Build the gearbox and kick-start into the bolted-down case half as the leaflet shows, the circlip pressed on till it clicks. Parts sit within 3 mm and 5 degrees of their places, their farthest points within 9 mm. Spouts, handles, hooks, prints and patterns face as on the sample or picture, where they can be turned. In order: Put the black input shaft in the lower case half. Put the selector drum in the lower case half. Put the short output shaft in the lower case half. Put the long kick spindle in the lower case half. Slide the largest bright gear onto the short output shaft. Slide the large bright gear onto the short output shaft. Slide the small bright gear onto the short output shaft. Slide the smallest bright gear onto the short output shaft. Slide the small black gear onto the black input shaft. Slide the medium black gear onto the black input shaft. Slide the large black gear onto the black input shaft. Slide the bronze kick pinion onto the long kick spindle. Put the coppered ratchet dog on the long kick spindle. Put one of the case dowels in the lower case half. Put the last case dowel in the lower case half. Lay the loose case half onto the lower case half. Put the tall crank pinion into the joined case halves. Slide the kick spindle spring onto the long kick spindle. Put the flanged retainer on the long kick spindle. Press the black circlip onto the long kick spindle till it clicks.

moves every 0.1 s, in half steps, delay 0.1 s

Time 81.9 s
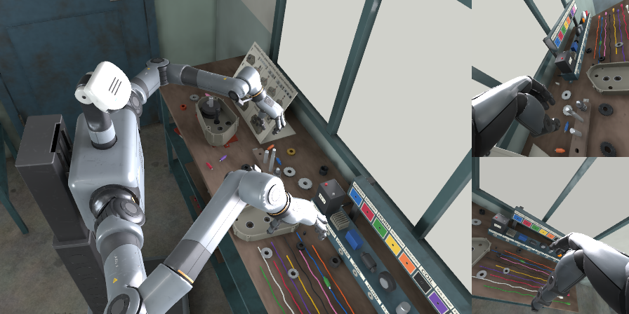C549 R542715373500600501600500510096t517487622i529606623m506607625r482607621e452699315 L548766515504600499409504542028t517476623i525431624m506431625r487459567e443735560

B494501443
L498500502 B495500451
B496500460
R500500504 B496500470
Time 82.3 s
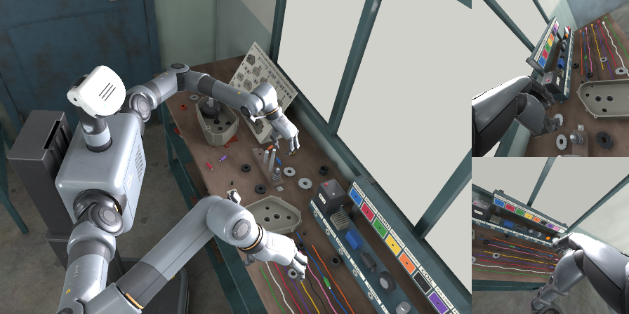C549 R528715352501600501600499494096t517487622i529606623m506607625r482607621e430698309 L556766491504600499417504556028t517476623i525431624m506431625r487459567e459735552

L500500504 B498500479
R500500504 B499500489
R502500504 L498500504
hold
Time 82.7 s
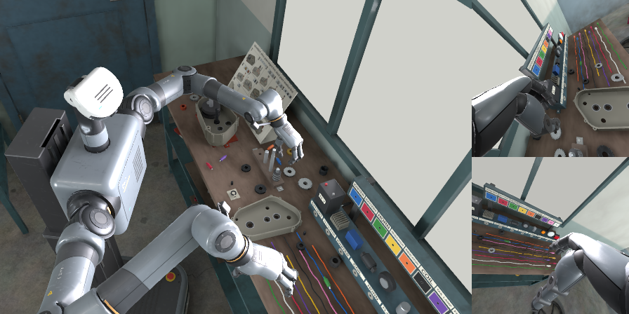C549 R524715348501600501599499490096t517487622i529606623m506607625r482607621e425699308 L558766486504600499420504559028t517476623i525431624m506431625r487459567e463735550

hold
hold
hold
L499516512500496500500
L499536526500494500500
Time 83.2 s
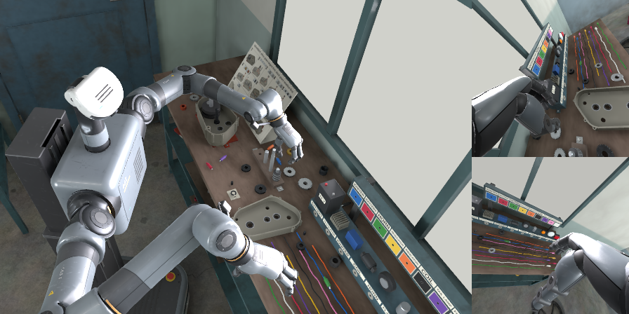C549 R525715348501600501600500490096t517487622i529606623m506607625r482607621e425699308 L558767486504600498419504559028t517476623i525431624m506431625r487459567e462735551

L497556541500490500500
L498566551500486498500
L498568551498486498500
L498564547498488500500
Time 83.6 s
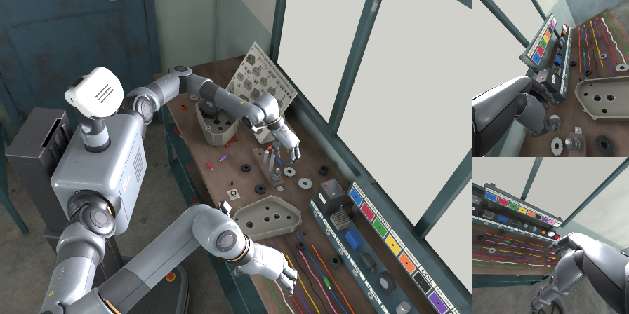C549 R525715348500600501600500490096t517487622i529606623m506607625r482607621e425699308 L558780496505600498415505552028t517476623i525431624m506431625r487459567e455738553

L498554536500490500500
L499542526500494500500
L498528518502496500500
L497518510
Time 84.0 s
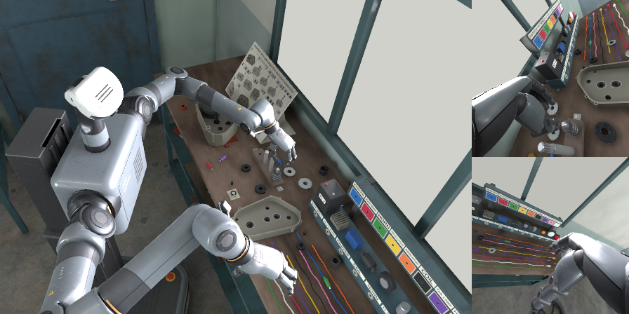C549 R525715348500600501600500490096t517487622i529606623m506607625r482607621e425699308 L557791503505600498411505546028t517476623i525431624m506431625r487459567e452740554

L498508504500498500500
L500502500
hold
hold
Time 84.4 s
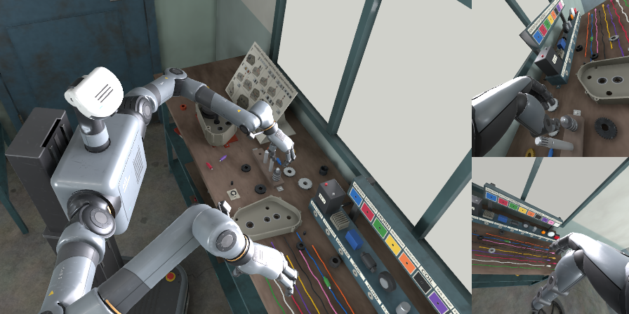C549 R525715348501600501600500490096t517487622i529606623m506607625r482607621e425699308 L557792504505600498411505545028t517476623i525431624m506431625r487459567e452741554

hold
L498514500
L498528500
L498536500
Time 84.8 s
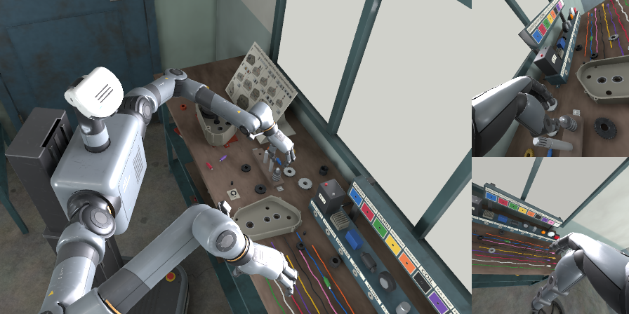C549 R524715348501600501600500490096t517487622i529606623m506607625r482607621e425699308 L557795504505600498411505545028t517476623i525431624m506431625r487459567e452742553

L500534502
L500532500500502498500
L500526500
L500520500
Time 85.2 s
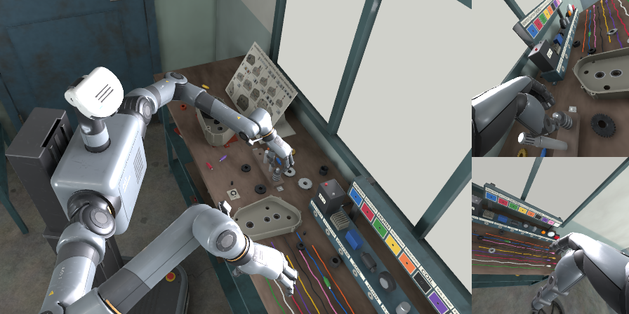C549 R525715348500600501600500490096t517487622i529606623m506607625r482607621e425699308 L557802504505600498411506546028t517476623i525431624m506431625r487459567e451745552

L500514500
hold
L500502500
hold
